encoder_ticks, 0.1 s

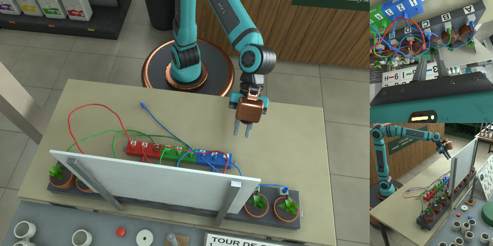R joints -31 -1 100 -34 47 50, 718 294 239, 71 -4 -70, 5 100 0, 25. Camera 1138 201 1023, -48 -10 -87, -17 99 -2
1691,2033,3184,1663,2580,2619,25

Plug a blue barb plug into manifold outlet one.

1707,1977,3211,1869,2670,2382,25
